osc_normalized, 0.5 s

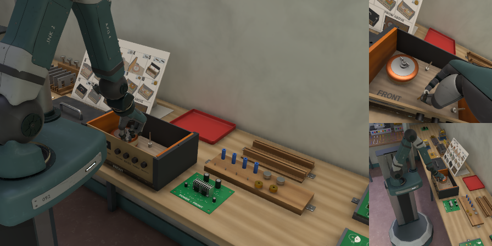R 44 395 100, -26 -10 -96, 37 91 -19, 1, tips 15 34 124, 16 57 126, 7 44 68. Base. Camera 669 -433 722, -40 78 -48, 88 48 5

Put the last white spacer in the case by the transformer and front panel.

[-0.004, -0.001, -0.169, -0.146, -0.009, 0.034, 1.00, 0.000, 0.000, 0.000, 0.000, 0.000, 0.000, 0.000, 0.000, 0.000, 0.000, 0.000, 0.000]
